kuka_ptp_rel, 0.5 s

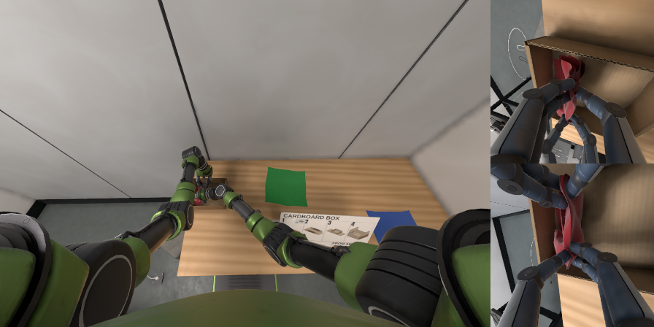R joints -43 17 59 66 -38 87, 471 249 77, 21 39 -90, 3 -92 -39, 0, tips 0 -9 145, 12 3 148, -12 3 146. L joints 5 25 57 25 -94 93, 558 253 81, -24 24 -94, 3 -97 -26, 0, tips 0 9 145, 12 -5 146, -12 -4 148. Torso joints 757. Base. Camera 106 1 971, 56 0 -83, -1 -100 0

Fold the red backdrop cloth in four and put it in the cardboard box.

R: PTP_REL {A1 -0.32, A2 0.92, A3 -1.17, A4 -14.44, A5 -3.03, A6 8.66}
L: PTP_REL {A1 0.08, A2 1.45, A3 -6.78, A4 6.25, A5 4.55, A6 -2.38}
